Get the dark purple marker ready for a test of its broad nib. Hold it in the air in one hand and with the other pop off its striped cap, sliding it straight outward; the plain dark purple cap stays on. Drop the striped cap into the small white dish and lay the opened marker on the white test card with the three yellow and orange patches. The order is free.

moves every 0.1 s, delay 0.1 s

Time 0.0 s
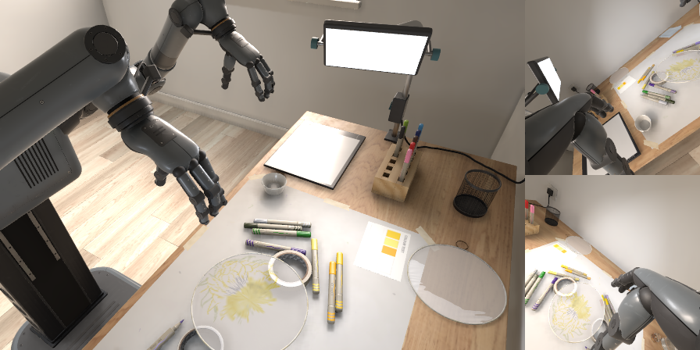C540 R468599359501600500587499450096t517487622i529606624m506607625r482607621e393568301 L486607462499600500414500550096t517513622i529394623m506393625r482393621e408619509

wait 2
Lr501511501
Lr504542495
Lr505563468
Lr504553450
Lr501526456
hold
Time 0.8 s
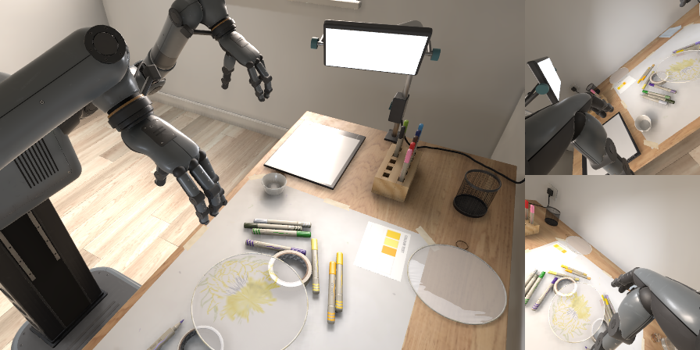C540 R468599359501600500587499450096t517487622i529606624m506607625r482607621e393568301 L486607462499600500414499550096t517513622i529394623m506393625r487455593e408619509

Lr500501493
Lr500500495
Lr500499496
Rr501490501
Rr504458495
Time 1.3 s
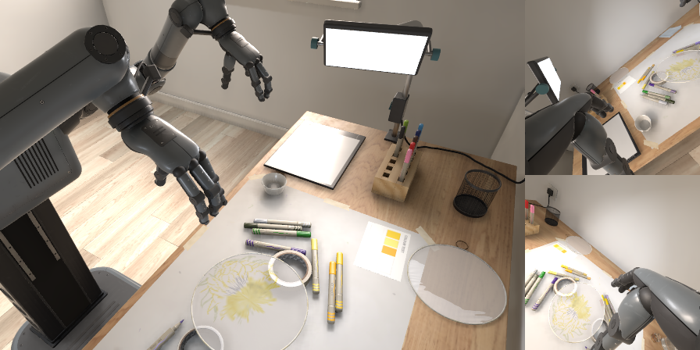C540 R468599359501600500587499450096t517487622i529606624m506607625r482607621e393568301 L486607462499600500414499550096t517513622i529394623m506393625r487460568e408619509

Rr505437468
Rr504447448
Rr501475453
hold
Rr500500492
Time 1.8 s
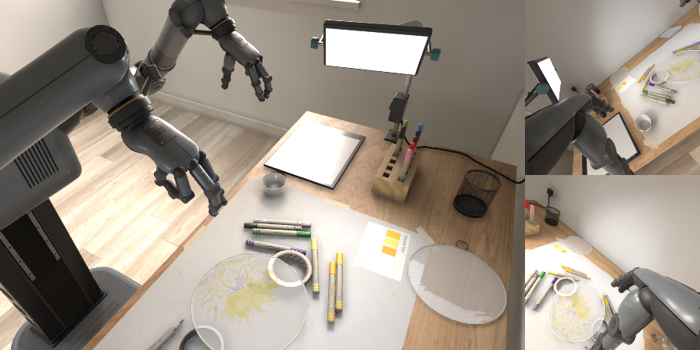C540 R468599359501600500587499450096t517487622i529606624m506607625r487540575e393568301 L486607462499600500414499550096t517513622i529394623m506393625r487460567e408619509

Rr500500497 Lm500501500
R498501502500499498500t500506502i499494501m500494500 L501502494500503500500t500494502i499506501m500506500
R496502505499498495500t500511502i499489501m500488500 L503507484500506500500t500489502i499511501m500512500
R493503508498497492500t500512502i499489501m500488500 L505512471500511500500t500488502i499511501m500512500
R490505511496496489500t500512500i499488500m500488500 L507517460500516500500t500488500i499512500m500512500
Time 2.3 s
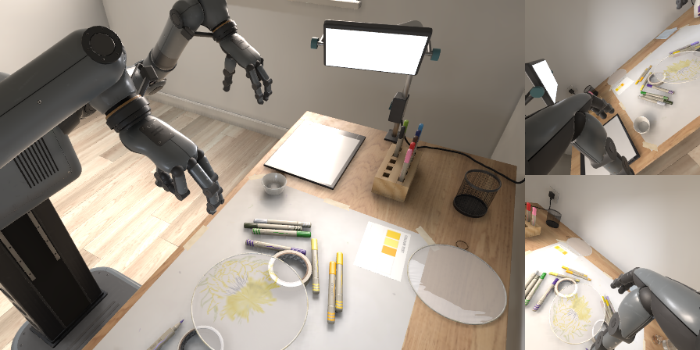C540 R467600360504600500587496451092t517492623i528600625m506601625r487540567e392568300 L486609459499600500416499554092t517508623i528400625m506399625r487460567e409618508

R488506513496495486500t500510500i499488500m500488500 L508519455500519499500t500490499i499512500m500512500
R488506514496494485500t500509500i499489500m500488500 L508521453500520499500t500491499i499511500m500512500
R488506514496494486500t500511500i499489500m500488500 L508521453500519500500t500489500i499511500m500512500
R488507514496494486500t500510500i499489500m500488500 L508521453499519500500t500487500i499512500m500512500
R488507514496494486500t500509500i499488500m500488500 L509521454499520499500t500488500i499512500m500512500
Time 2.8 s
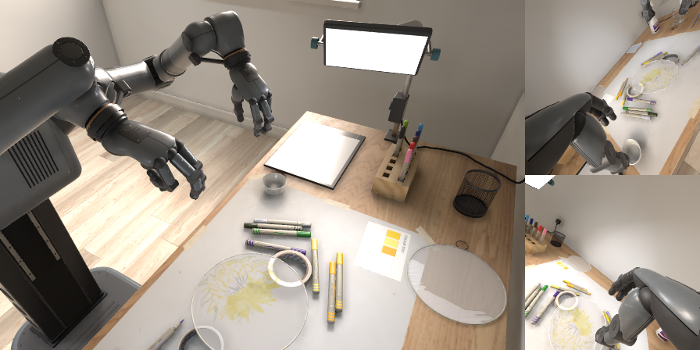C540 R462602367529596494587471461057t517509624i527582625m506583625r487540567e390567297 L490619436499600501438499578057t517491623i527418625m506418625r487460567e418613506

R488507514496495487500t500509500i499495500m500495500 L508522453499520499500t500490500i499512500m500512500
R488507514496495486500t500509500i500495500m500495500 L508522454499520500500t500491500i499506500m500505500
R489507513496495486500t500510498i499493498m500494498r500500499 L508522455499519500500t500492500i500505500m500505500
R488507513496494486500t500501500i500498500m500498500r500500501 L509523456499519499500t501491498i499507498m500506498r500500498
R488507513496494486500t500504499i500498500m500498500r500500501 L509524458499519499500t499500500i500501500m500502500r500500499
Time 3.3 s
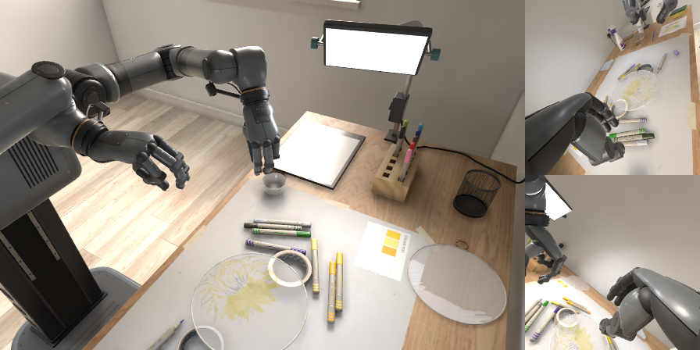C540 R457606374553584492580447473031t517523624i526570625m506570624r487540566e390566298 L495631411499600501470499595027t517475624i525432625m506431625r487460567e433603500

R489507514496494486500t500499501i500503501m500501501 L508525459499520499500t500498500i500502500m500502500
R489507514496495486500i500501500m500501500e508489516 L507527460499520499500t501486496i500506498m500506498r500500499
R489508514496495487500t500499500r500500499e508482522 L505529464499519500500t500500501i500499500m500499500r500500501
R489507513496495487500e508481525 L504530471499518500500
R491505510497496489500e507485523 L503526479500514499500t499508502
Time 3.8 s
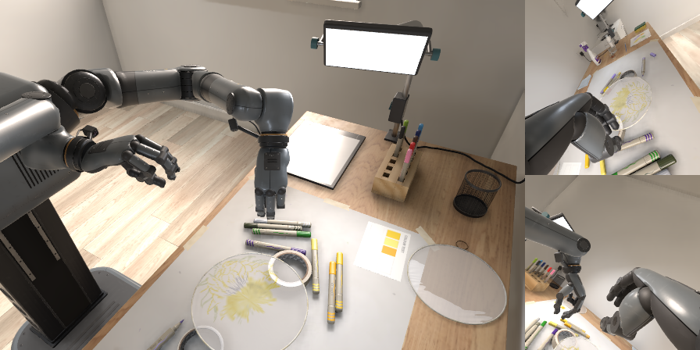C540 R451609381574567493566426485030t517524624i526570625m506570624r487540567e394561306 L499645390499600501506500600010t518465621i525439623m506438623r487460566e449613482

R494503507498497493500e504488518 L502518486500509499500
R497502503499499497500e502493510 L500509493500505500500
Re501497504 L500504498
R500500500500500500500
hold
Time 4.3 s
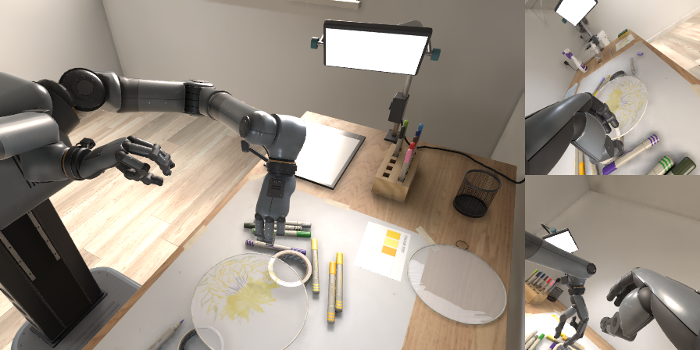C540 R449611385581558495557419490030t517524623i526570625m506570624r487540566e396556314 L500654384499600501522500598022t517473623i525434624m506434624r487460567e453618474

L500499500
hold
hold
L500499500
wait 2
L500501501
L501508503
L501517506500501501500
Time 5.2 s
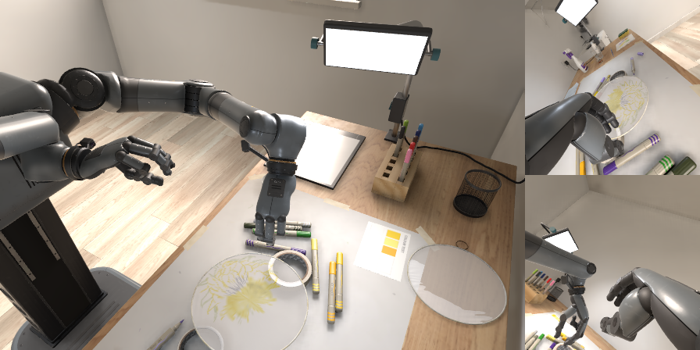C540 R449611385581558495557419490030t517524623i526570625m506570624r487540566e396556314 L500654384500600500521500598022t517473623i525434624m506434624r487460567e453618474

L501528509501501501500
L501533509501501501500
L500528506
L499520502
L499511500
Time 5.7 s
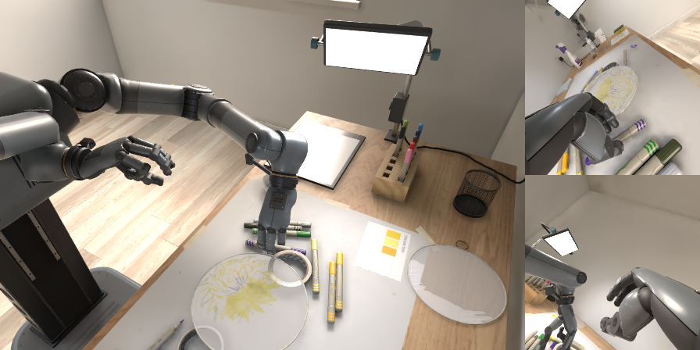C540 R449611385581558495557419490030t517524623i526570625m506570624r487540566e396556314 L501667388498600501523499597022t517473623i525434624m506434624r487460567e450622475

L500506500
L501502500
Lm500500501
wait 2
Lt500495500i500504500m500505500
L500501500m500505500
